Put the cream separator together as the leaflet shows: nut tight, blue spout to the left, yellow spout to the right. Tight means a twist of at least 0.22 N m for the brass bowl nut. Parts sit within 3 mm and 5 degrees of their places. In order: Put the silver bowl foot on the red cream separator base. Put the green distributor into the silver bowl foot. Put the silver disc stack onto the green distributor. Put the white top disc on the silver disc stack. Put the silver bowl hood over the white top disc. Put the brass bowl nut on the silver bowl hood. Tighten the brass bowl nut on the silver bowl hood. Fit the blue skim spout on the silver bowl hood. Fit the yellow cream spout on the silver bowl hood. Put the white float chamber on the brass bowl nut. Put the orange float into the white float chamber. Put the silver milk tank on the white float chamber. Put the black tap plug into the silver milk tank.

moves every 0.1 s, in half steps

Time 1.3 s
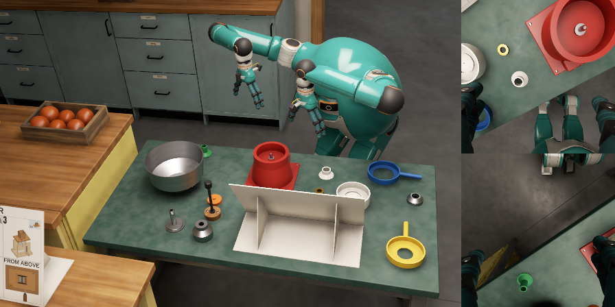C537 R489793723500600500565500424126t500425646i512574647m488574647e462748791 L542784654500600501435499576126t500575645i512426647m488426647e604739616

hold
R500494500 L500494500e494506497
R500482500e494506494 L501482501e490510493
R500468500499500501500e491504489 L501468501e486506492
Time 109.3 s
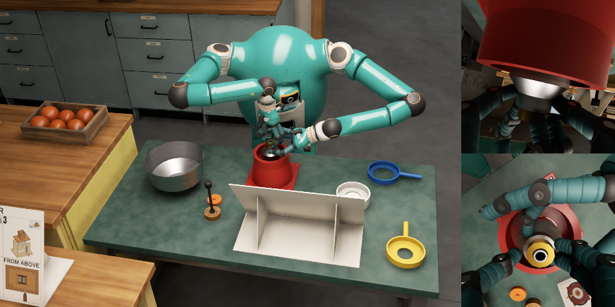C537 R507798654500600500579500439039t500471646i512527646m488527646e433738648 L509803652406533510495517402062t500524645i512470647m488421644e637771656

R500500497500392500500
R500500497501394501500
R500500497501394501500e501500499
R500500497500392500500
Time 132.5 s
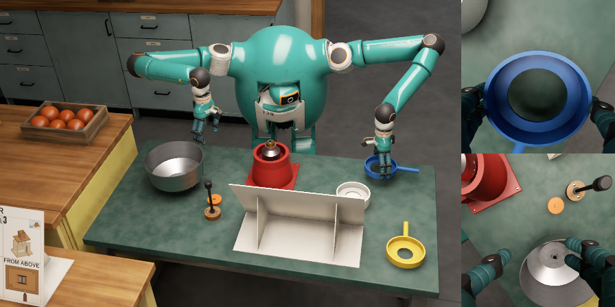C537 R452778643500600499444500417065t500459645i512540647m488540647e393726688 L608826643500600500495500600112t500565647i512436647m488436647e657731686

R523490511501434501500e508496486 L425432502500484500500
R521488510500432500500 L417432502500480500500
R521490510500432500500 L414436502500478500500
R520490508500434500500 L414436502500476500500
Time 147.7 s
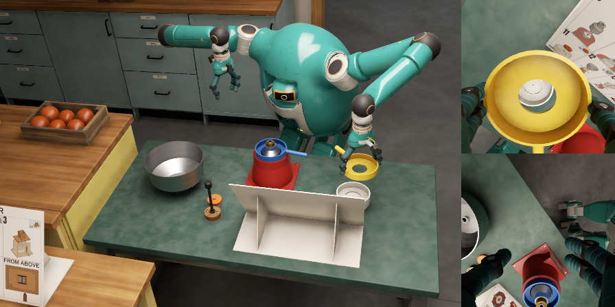C537 R468768699500600500575500566065t500459645i512540647m488540647e415726748 L578788600500600499408500461112t500565646i512435647m488435647e636707641

L430482580501466501500
L427484577503468500500
L424484574503468500500
L420484570501468501500
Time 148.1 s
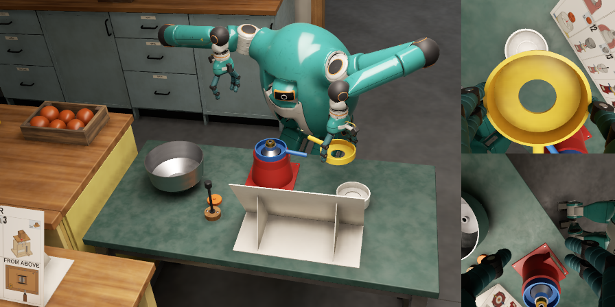C537 R468768699500600500575500566065t500459645i512540647m488540647e415726748 L562784617500600500420500440112t500565646i512435647m488435647e633710634

L416482566501468501500
L413482563501470501500
L412484559501472501500e384602389
L411486556501472501500e362586410
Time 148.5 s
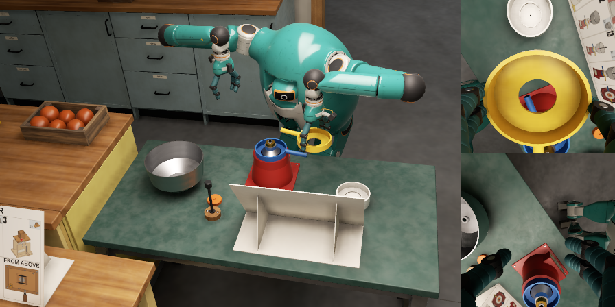C537 R469768699500600500575500566065t500459645i512540647m488540647e415726748 L544780631500600500435500424112t500565646i512435647m488435647e615730611

L409488556500474500500e347562431
L407490558500474500500e343538455
L407496558500476500500e350522476
L409506556503480500500e370494496
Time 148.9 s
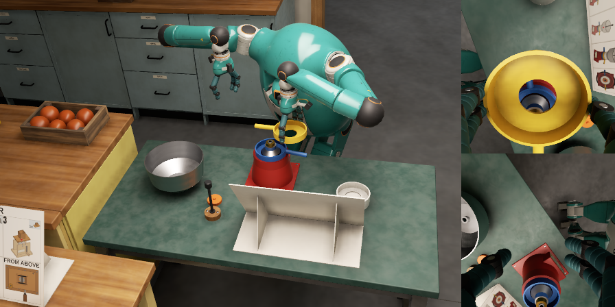C537 R468768699500600500575500566065t500459645i512540647m488540647e415726747 L524778643500600499451500413112t500565646i512435647m488435647e581739600

L417520550501482501500e391494505
L430534543501484501500e410512509
L455544529501490501500
L480544512
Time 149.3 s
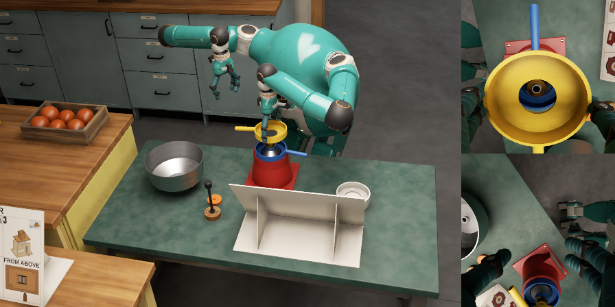C537 R468768699500600500575500566065t500459645i512540647m488540647e415726747 L509785652501600500461500408112t500565646i512435647m488435647e561741602

L496528504
hold
hold
L500500500
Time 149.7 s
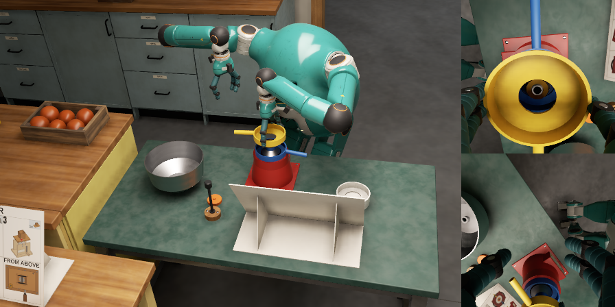C537 R468768699500600500575500566065t500459645i512540647m488540647e415726747 L508789653500600500461500408112t500565646i512435647m488435647e560743602

L501502499500498500500
L501506499500496500500
L503514500503494500500
L503524500
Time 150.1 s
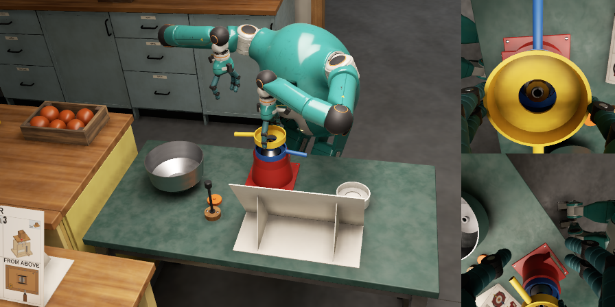C537 R468768699500600500575500566065t500459645i512540647m488540647e415726747 L508791653500600501464501407112t500565646i512435647m488435647e561744601

L501530499
L500534500
L500534500
L500530500
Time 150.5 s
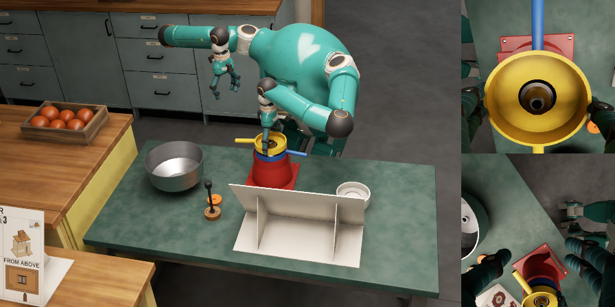C537 R468768699500600500575500566065t500459645i512540647m488540647e415726747 L508798653500600501464501407112t500565646i512435647m488435647e562749601

L500522500
L500512500
hold
hold
L499500501t500483502i500513502m500513502
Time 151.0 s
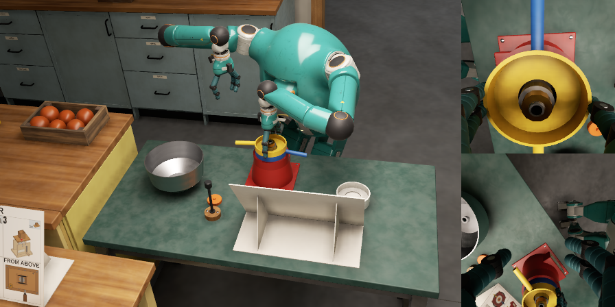C537 R468768699500600500575500566065t500459645i512540647m488540647e415726748 L508800653500600501464501407112t500565646i512435648m488435647e562750601

Lt500498500i500501500m500501500
Lt500501500i500499500m500499500
L500496500t500502500i500498500m500498500
L500480500t500503501i500497501m500497501
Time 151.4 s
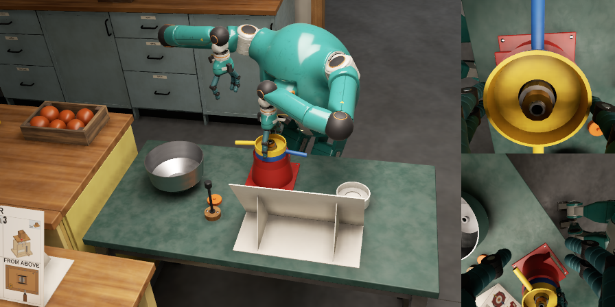C537 R468768699500600500575500566065t500459645i512540647m488540647e415726747 L508800653500600501464501407117t500567645i512433647m488433647e562750601

L501462499t500508500i500495500m500494500
L506450489i500495500
L514446472m500496500
L529462447
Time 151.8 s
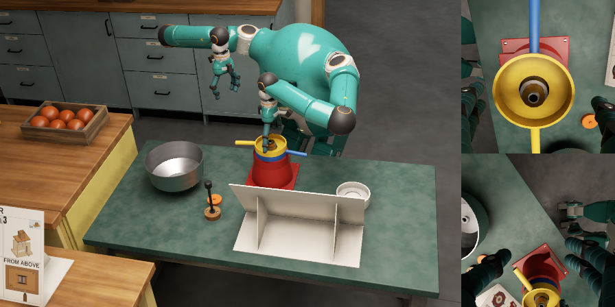C537 R468768699500600500575500566065t500459645i512540647m488540647e415726747 L510790650500600501464501407126t500575645i512427647m488427647e565744601

L540486427i500499500
L547510417
L550524415499498499500
L554532419
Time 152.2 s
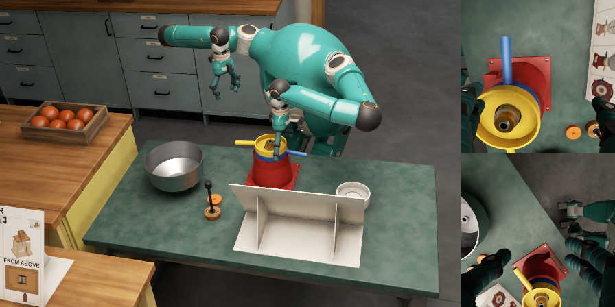C537 R469768699500600500575500566065t500459645i512540647m488540647e415726748 L520791633500600501465501406126t500575645i512426647m488426647e586742600

L557534424
L566536430e598476526
L574538438e595464534
L580538452499498501500
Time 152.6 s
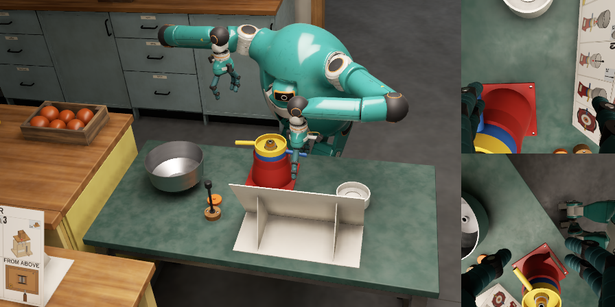C537 R468768699500600500575500566065t500459645i512540647m488540647e415726748 L534799618500600501465501406126t500575645i512426647m488426647e607738606

L586538464
L592538475499498499500
L595536483
L596536491
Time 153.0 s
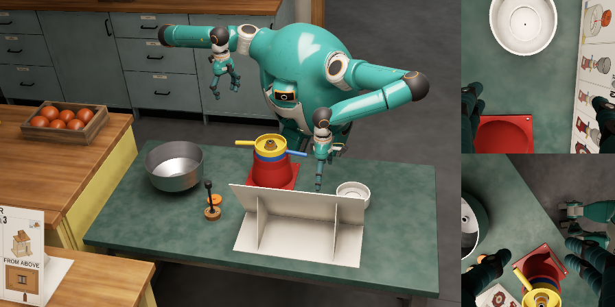C537 R468768699500600500575500566065t500459645i512540647m488540647e415726748 L554807611500600500467500406126t500575645i512426647m488426647e624726618

L596536496
L592540498500498500500
L582542496
L561540498
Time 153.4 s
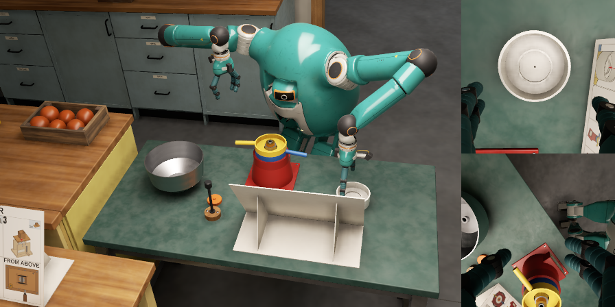C537 R469768699500600500575500566065t500459645i512540647m488540647e415726748 L573816610500600500467500405126t500575645i512426647m488426647e631714629

L537534500
L514520500
L503506500
hold
hold
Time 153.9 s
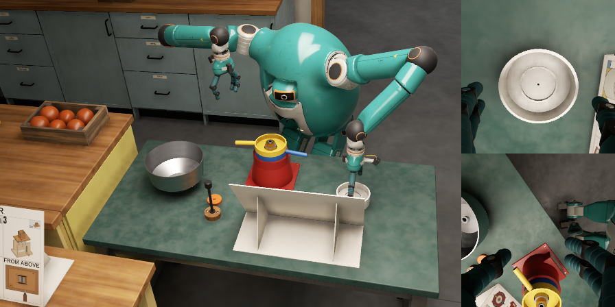C537 R468768699500600500575500566065t500459645i512540647m488540647e415726748 L578821610500600500467500405126t500575645i512426647m488426647e631713630

L499516499
L499532496
L500540497
L500542500
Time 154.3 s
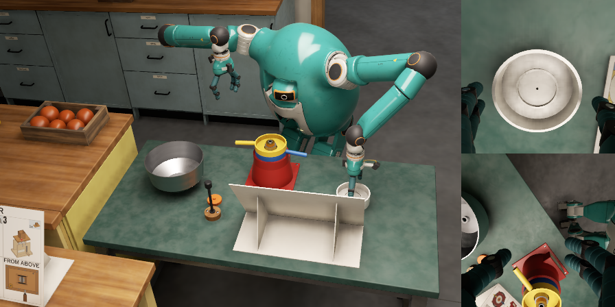C537 R468768699500600500575500566065t500459645i512540647m488540647e415726748 L578826610500600500467500405126t500575645i512426647m488426647e630717626

L500538503
L500528500
L500514500
L500504500
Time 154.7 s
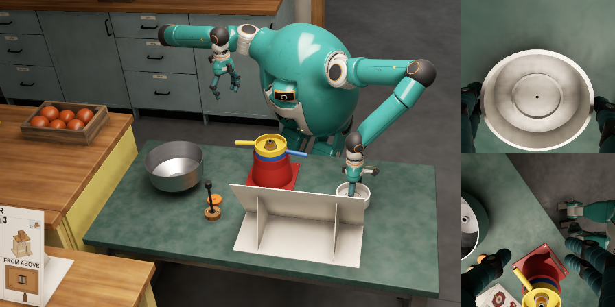C537 R468768699500600500575500566065t500459645i512540647m488540647e415726748 L578833610500600500468500405126t500575645i512426647m488426647e629721623

hold
hold
L500500500t500491500i500509500m500508500
Lt500488500i500512500m500512500
Lt500488500
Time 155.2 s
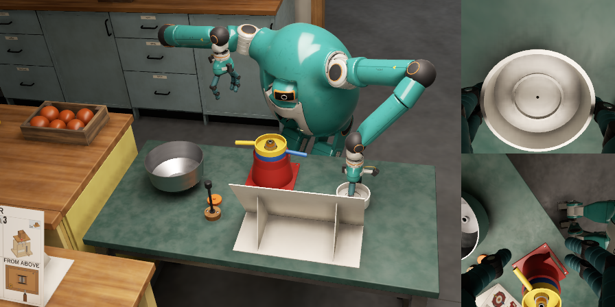C537 R468768699500600500575500566065t500459645i512540647m488540647e415726748 L578833610500600500467500405116t500567646i512435647m488434647e629722623

Lt500493500i500508499m500509499
Lt500492503i500505502m500504502
Lt500481505i500514504m500513504
Lt500470505i500521505m500520505
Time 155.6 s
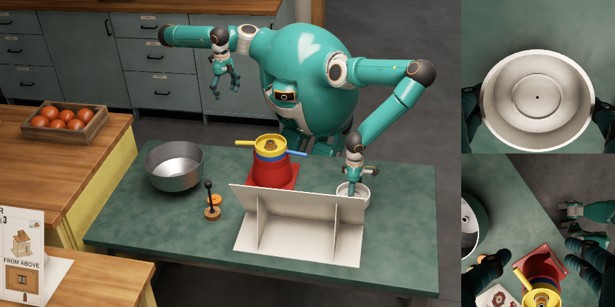C537 R468768699500600500575500566065t500459645i512540647m488540647e415726748 L578833610500600500467500405114t500565646i512435647m488434647e629722623

Li500523504m500522504
Lt500470501i500526502m500525502
Lt500471501
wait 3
L499482499
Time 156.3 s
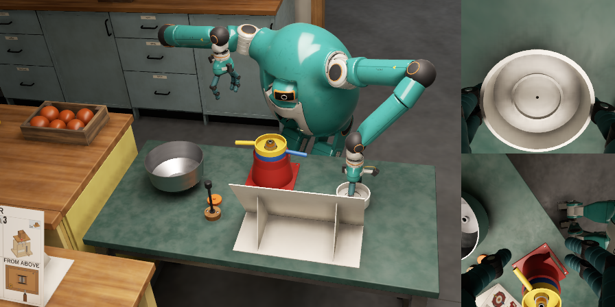C537 R468768699500600500575500566065t500459645i512540647m488540647e415726748 L578833610500600500467500405112t500565646i512435647m488435647e629721623

L494462500
L480440500
L463426500
L442424502
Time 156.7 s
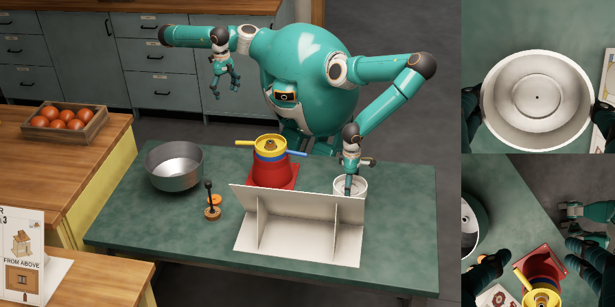C537 R469768699500600500575500566065t500459645i512540647m488540647e415726748 L575823610500600500467500405113t500565646i512435647m488435647e630716627

L428432502
L418442504
L412448504
L410452507
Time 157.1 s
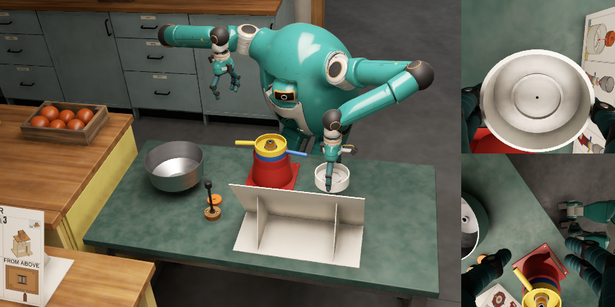C537 R469768699500600500575500566065t500459645i512540647m488540647e415726748 L556807611500600500467500406112t500565646i512435647m488435647e626723620

L410452512e441556443
L411452522
L415452529
L421452540
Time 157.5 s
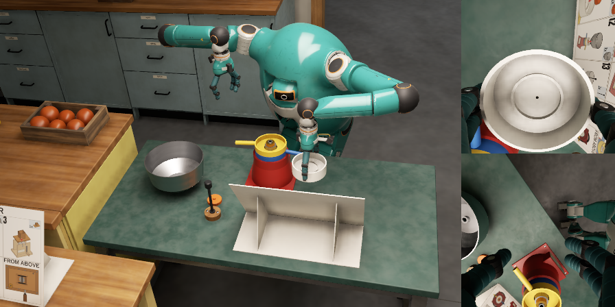C537 R468768699500600500575500566065t500459645i512540647m488540647e415726748 L537796615500600500467500406112t500565646i512435647m488435647e611735608

L426450550
L433452560
L440452567
L447454574
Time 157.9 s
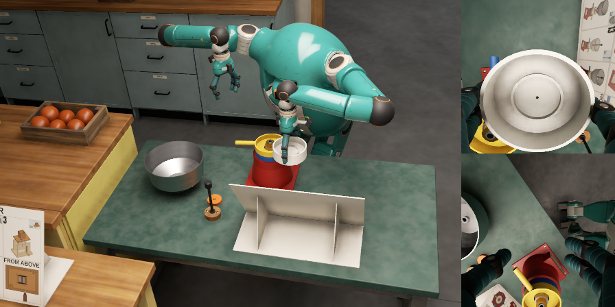C537 R468768699500600500575500566065t500459645i512540647m488540647e415726748 L522786628500600500467500406112t500565646i512435647m488435647e591739601

L451458578
L453466583e400486500
L454476581
L461498568
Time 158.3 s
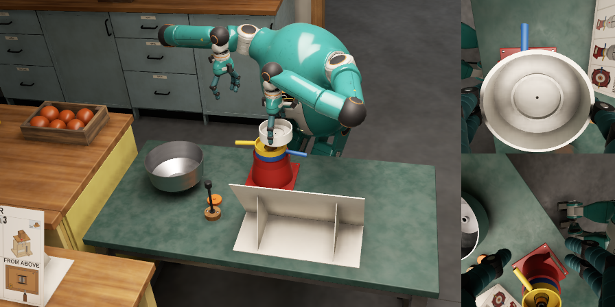C537 R468768699500600500575500566065t500459645i512540647m488540647e415726747 L512778646501600500467500406112t500565646i512435647m488435647e568737601

L472522551
L485538530
L494538511
L499524501
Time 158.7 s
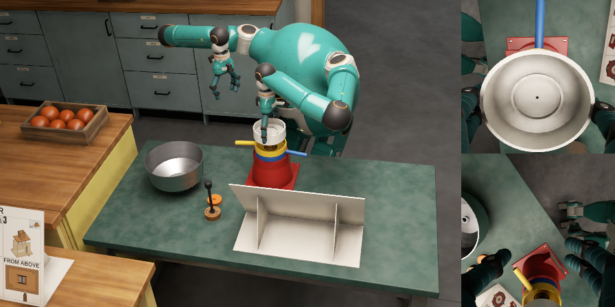C537 R468768699500600500575500566065t500459645i512540647m488540647e415726748 L508785653501600500467500406112t500565646i512435647m488435647e560741602

L500508500
hold
hold
L501508499499500501500
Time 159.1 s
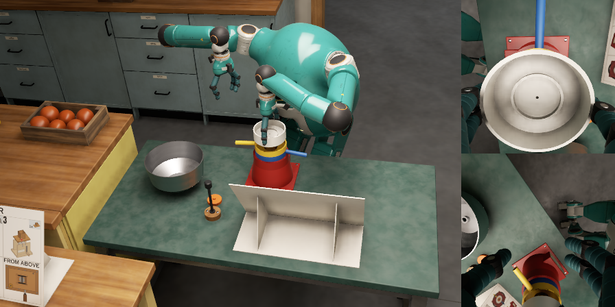C537 R468768699500600500575500566065t500459645i512540647m488540647e415726748 L508786653500600500467500406112t500565646i512435647m488435647e560742602

L501516499
L503520500
L501520501
L500520500
